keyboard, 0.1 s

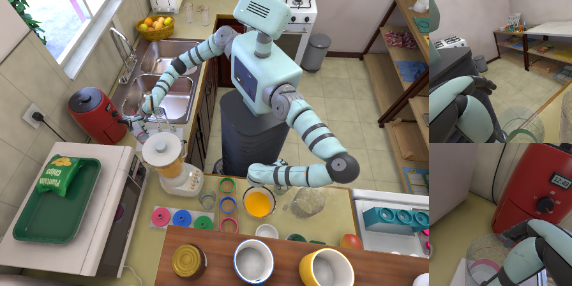R -452 982 685, -9 93 -35, -97 0 25, 81, tips 12 -12 103, 18 86 105, 3 78 106. L 259 952 398, 50 85 -19, -37 1 -93, 81, tips 13 21 97, 18 -100 98, 4 -101 99. Base. Camera 2026, -4 85 52, 100 5 0

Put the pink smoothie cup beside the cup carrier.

R> d19 r6 w1 q3 x14
